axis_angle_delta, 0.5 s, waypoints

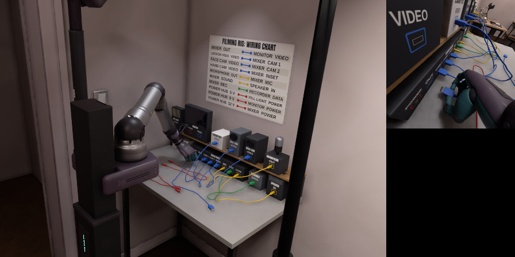R 633 220 24, 39 7 -92, 6 -100 -6, 6, tips 20 32 107, 18 62 108, 6 45 63, -10 41 58, -20 38 54. Base. Camera -591 -1021 858, 66 67 -34, 72 -69 5

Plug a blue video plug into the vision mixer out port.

position: 3.2 0.0 0.0; rotation: 0.06 -1.00 0.01 2.2; gripper: 0.0; thumb: 0.2 2.7 -1.9; index: 0.6 -2.8 -2.0; middle: 0.0 0.0 0.0; ring: 0.0 0.0 0.0; little: 0.1 0.0 0.0
